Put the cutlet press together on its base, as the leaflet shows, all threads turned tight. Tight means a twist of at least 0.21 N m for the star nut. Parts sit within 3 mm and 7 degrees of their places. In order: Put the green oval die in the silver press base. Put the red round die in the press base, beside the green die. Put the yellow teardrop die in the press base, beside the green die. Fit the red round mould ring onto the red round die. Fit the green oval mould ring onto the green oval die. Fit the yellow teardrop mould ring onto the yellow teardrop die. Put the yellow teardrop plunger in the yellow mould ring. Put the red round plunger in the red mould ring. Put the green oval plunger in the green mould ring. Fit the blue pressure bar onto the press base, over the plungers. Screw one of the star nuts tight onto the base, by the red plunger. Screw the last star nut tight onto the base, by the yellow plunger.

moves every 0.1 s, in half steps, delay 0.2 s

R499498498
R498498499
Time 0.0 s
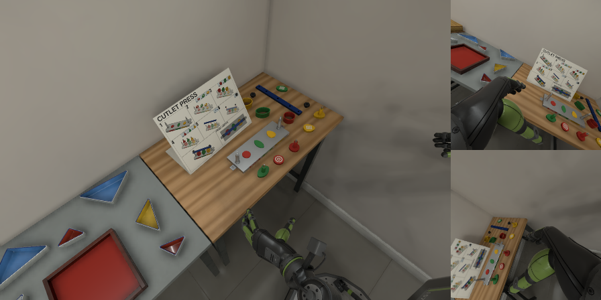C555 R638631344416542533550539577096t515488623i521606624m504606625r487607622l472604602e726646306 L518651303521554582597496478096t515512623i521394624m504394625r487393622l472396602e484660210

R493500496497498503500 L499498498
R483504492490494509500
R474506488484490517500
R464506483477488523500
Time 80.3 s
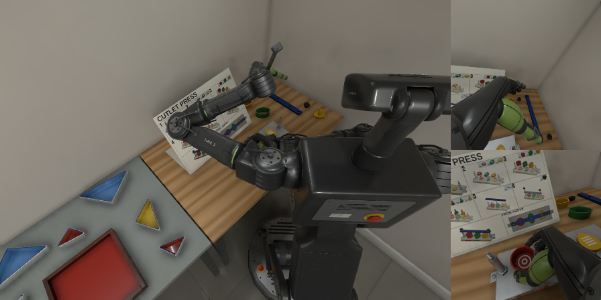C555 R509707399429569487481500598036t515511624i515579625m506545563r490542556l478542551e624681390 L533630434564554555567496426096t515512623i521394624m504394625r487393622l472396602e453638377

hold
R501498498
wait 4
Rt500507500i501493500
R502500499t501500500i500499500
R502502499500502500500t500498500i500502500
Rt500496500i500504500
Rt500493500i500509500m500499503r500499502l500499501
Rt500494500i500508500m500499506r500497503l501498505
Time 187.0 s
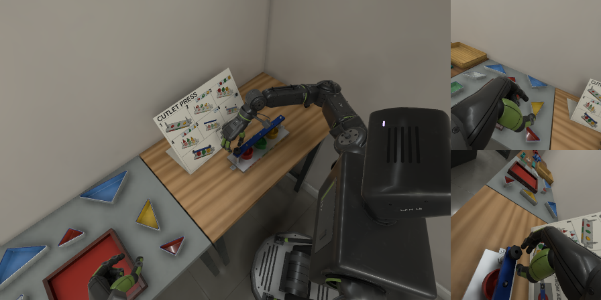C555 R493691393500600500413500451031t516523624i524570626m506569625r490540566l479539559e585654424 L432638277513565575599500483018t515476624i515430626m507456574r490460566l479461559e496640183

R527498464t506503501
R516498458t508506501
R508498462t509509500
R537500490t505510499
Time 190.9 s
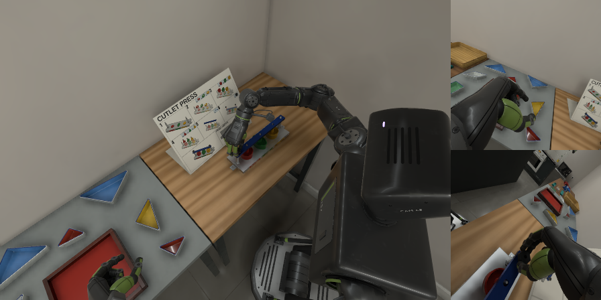C555 R498691389500600500441500419023t516528624i524565625m506567625r491540563l479539556e582656424 L431638276513564575599500483018t515476624i515430626m507456574r490460566l479461559e496640183

R500496500501510502500t501524492m500488496r500500497l500500498
R499496498500516500500t502527490i497487496m500486495l500500498
R500498500500522500500t502531488i497486495m500485494r499501497l500500498
R502498499500526500500t502532487i497485495m500484494l500501498
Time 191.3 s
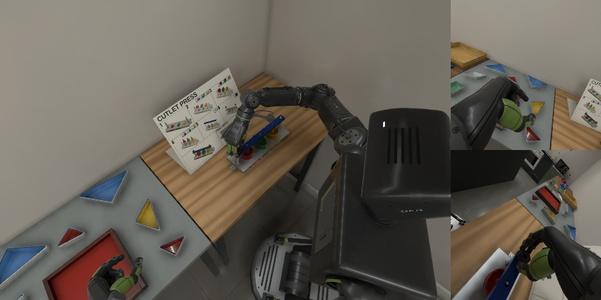C555 R498691389500600500439500421022t516528624i525565625m506567625r491540560l479540554e583656424 L431638276513564575599500483018t515476624i515430626m507456574r490460566l479461559e496640183

R502496499500530500500
R500498500500532500500r500501499l500501499
R500498500501534502500t503529489i498487496m499485494
R500498500501534502500t504533486i498486495m499484493r500502499
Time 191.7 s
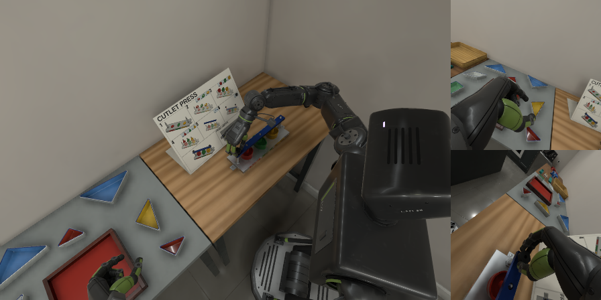C555 R498691389501600500424500435022t515528624i524564625m506567625r490541557l479541552e586654424 L431638276513564575599500483018t515476624i515430626m507456574r490460566l479461559e496640183

R500498500498534501500
R500498500498532501500i497486495
R502496499500532500500
R502496499500534500500
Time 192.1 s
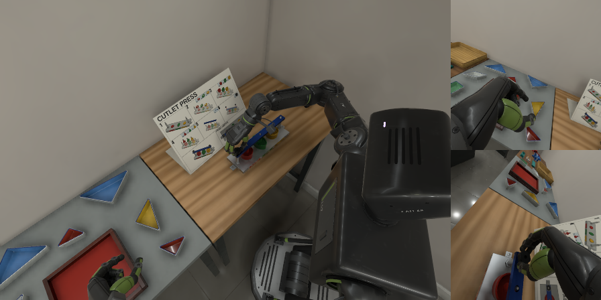C555 R498691389500600500410500456022t515528624i525564625m506567625r490542556l478541551e590652424 L432638276513564575599500483018t515476624i515430626m507456574r490460566l479461559e496640183

R502498501500534500500
R502498501500532500500
R502498501500534500500
R502498501500534500500
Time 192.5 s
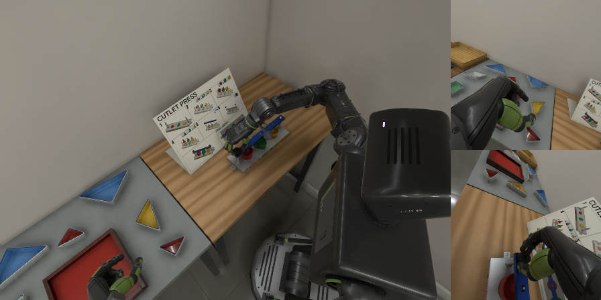C555 R498691389500600500402500480022t514529624i524564625m506567625r490542556l478541551e591651424 L431638276513564575599500483018t515476624i515430626m507456574r490460566l479461559e496640183

R501498504500534500500
R501498504500528500500e490506501
R503498503500520500500t508532487m499482493
R503498503500514500500
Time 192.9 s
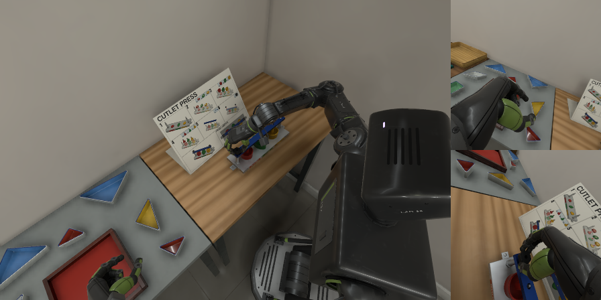C555 R498691389500600500400500504022t512529624i524564625m506568625r490542556l478541551e589653424 L431638276513564575599500483018t515476624i515430626m507456574r490460566l479461559e496640183

R504498505500512500500
R504498505499512498500
R504498505499512498500
R504498505502512499500
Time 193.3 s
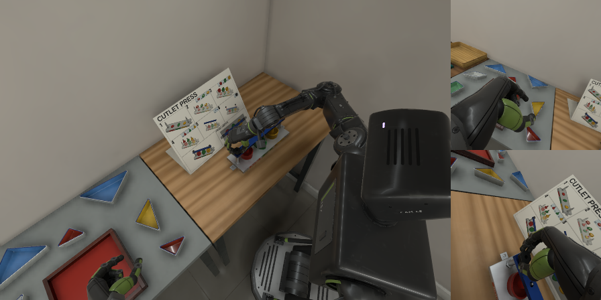C555 R498691388499600500401499515022t512529624i524564625m506568625r490542556l478541551e588653424 L431638276513564575599500483018t515476624i515430626m507456574r490460566l479461559e496640183

R504498505502514499500
R504498505500514500500t509532487m499481492
R504498505499512498500
R502498501500498500500
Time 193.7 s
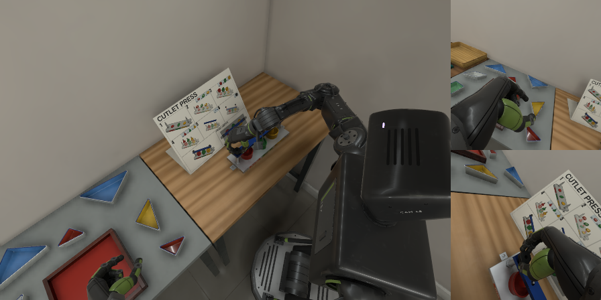C555 R497691388499600500403499524022t512529624i524564625m506568625r490542556l478541551e586655424 L431638276513564575599500483018t515476624i515430626m507456574r490460566l479461559e496640183

hold
Rt510532486
hold
hold
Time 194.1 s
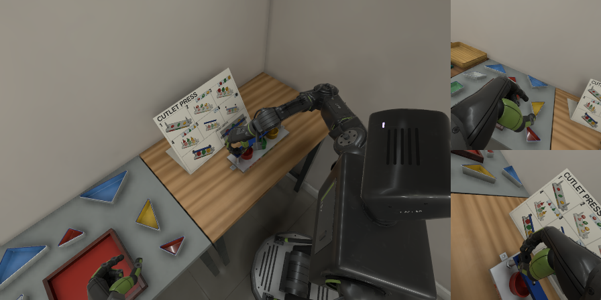C555 R497691388499600500403499525021t514529624i524563625m505568625r490542556l478541551e586655424 L431638276513564575599500483018t515476624i515430626m507456574r490460566l479461559e496640183

Rt506524491i498490496m500486494
Rt502508498i499496499m500495498
Rt500499500i500501500m500501500
Rt500497500i500503500m500503500
Rt500496500i500505500m500505500
Rt500488500i500512500m500511500r500500503l500500503
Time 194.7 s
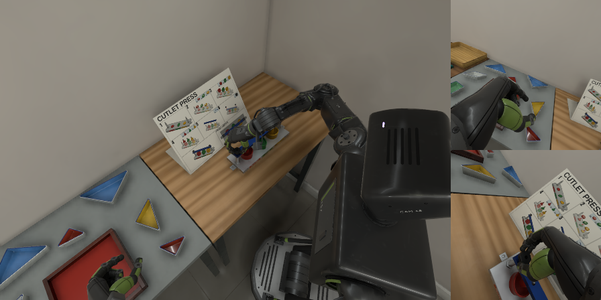C555 R497691388499600500403499525025t515527624i524565625m506569625r490542556l478541551e586655424 L431638276513564575599500483018t515476624i515430626m507456574r490460566l479461559e496640183

Rm500507500r500499504l500499503
Rt500493500i500507500m501503500r500498507l501498506
Rr500500504
Rt501501500r500500504l500500503
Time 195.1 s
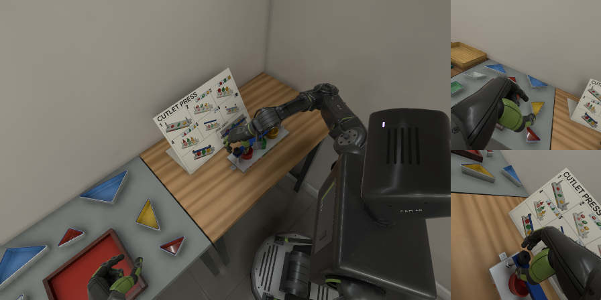C555 R497691389499600500403499526044t514518624i524575625m506578625r490542559l478541553e586655424 L431638276513564575599500483018t515476624i515430626m507456574r490460566l479461559e496640183

Rm500499500r500500502l500500502
Rr500500502l500500502
R504494501r500500502
R512478507500504500500r500499501
R524464518500510500500r500499501
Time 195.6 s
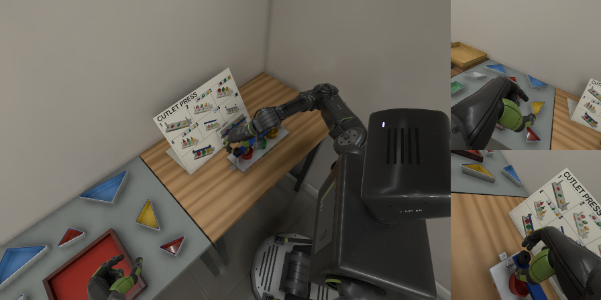C555 R497691389499600500403499525045t515517624i524577625m506577625r490541564l479540558e586655424 L431638276513564575599500483018t515476624i515430626m507456574r490460566l479461559e496640183

R548468541500518500500
R570478560500528500500
R583486569499534498500
R583492571499534498500
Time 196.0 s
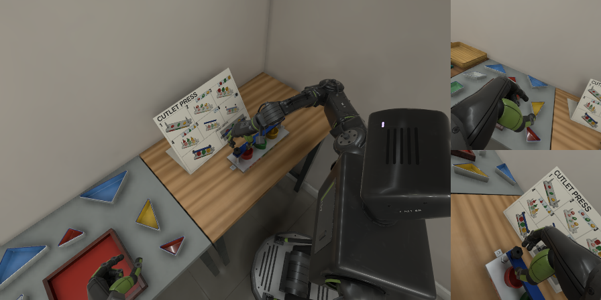C555 R503686393499600500406499533045t515517624i524577625m506577625r490540566l479540559e592649425 L431638276513564575599500483018t515476624i515430626m507456574r490460566l479461559e496640183

R582496571500534500500
R580496572500534500500e578394450
R580496572499534498500e568414446
R582498571498534499500e559432444
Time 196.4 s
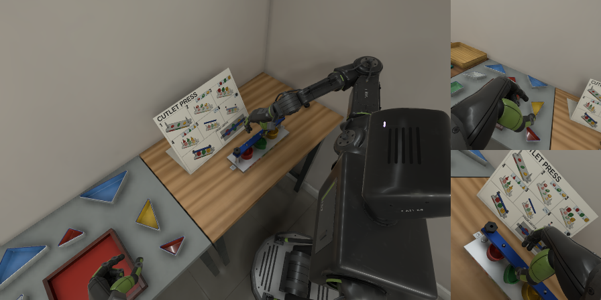C555 R521684409499600501417499556045t515517624i524577625m506577625r490540566l479540559e614624420 L432638276513564575599500483018t515476624i515430626m507456574r490460566l479461559e496640183

R582502571500534500500e550444447
R582504573500534500500e540454450
R582506573500534500500e534468456
R580506572500534500500
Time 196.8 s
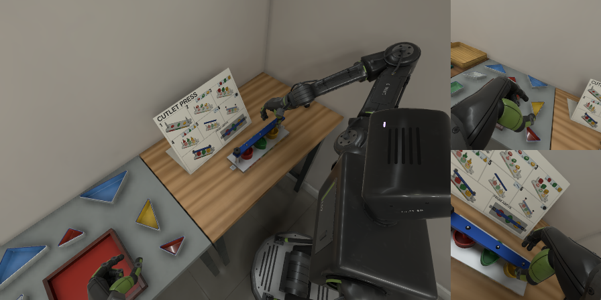C555 R538684424499600500434499575045t515517624i524577625m506577625r490540566l479540559e627608407 L431638276513564575599500483018t515476624i515430626m507456574r490460566l479461559e496640183

R577508570499534498500
R580512572499534498500
R580514572502534499500
R579516570502534499500
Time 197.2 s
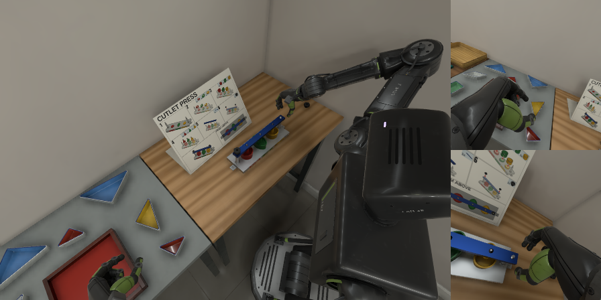C555 R556685440500600500455500589045t515517624i524577625m506577625r490540566l479540559e633602399 L432638276513564575599500483018t515476624i515430626m507456574r490460566l479461559e496640183

R577520570499534498500
R577524570499534498500
R575532569500532500500
R574538567500530500500
